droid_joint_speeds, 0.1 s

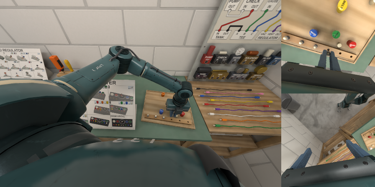R joints 18 120 -1 99 122 -102 8, 313 -475 445, 0 0 -100, 0 100 0, 110. L joints 85 15 -111 86 87 -68 -80, 454 31 71, 0 0 -100, 45 -89 0, 11. Torso joints 502. Base. Head 31 47. Camera 97 41 579, 58 35 -73, 52 -86 0

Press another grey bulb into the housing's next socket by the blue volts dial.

[-0.01, 0.02, 0.03, -0.03, 0.02, -0.02, -0.01, 0.00, 0.34, 0.37, -0.10, 0.06, 0.32, 0.00, -0.42, 1.00, -0.013, 0.000, 0.000, 0.00, 0.00, 0.00]
